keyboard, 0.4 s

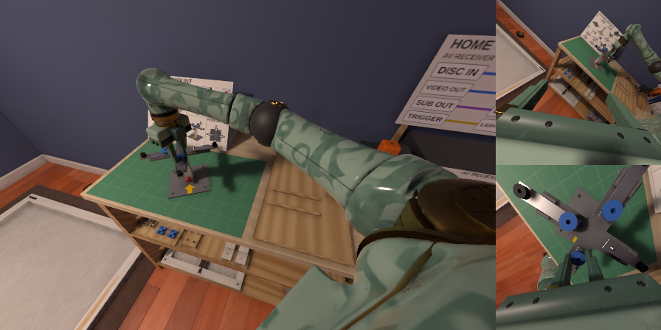R -217 372 448, 0 100 0, 52 -1 86, 26. L -420 215 -150, 1 49 87, 93 -32 17, 110. Base. Head -40 43. Camera 532, 0 68 74, 100 0 0

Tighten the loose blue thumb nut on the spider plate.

R> e39 x25
